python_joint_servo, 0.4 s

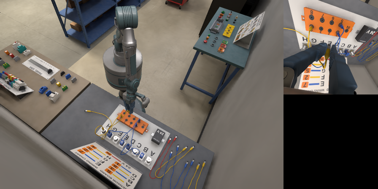R joints 1 28 135 55 -7 -9, 491 -36 203, 34 -10 -93, 71 68 18, 12. Torso joints 400. Base. Camera 1019 -147 1254, -52 18 -84, 25 97 5
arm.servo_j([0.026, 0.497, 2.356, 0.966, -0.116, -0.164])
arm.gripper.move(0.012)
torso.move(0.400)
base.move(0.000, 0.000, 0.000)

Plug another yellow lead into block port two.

arm.servo_j([-0.136, 0.763, 2.253, 1.107, -0.412, -0.024])
arm.gripper.move(0.000)
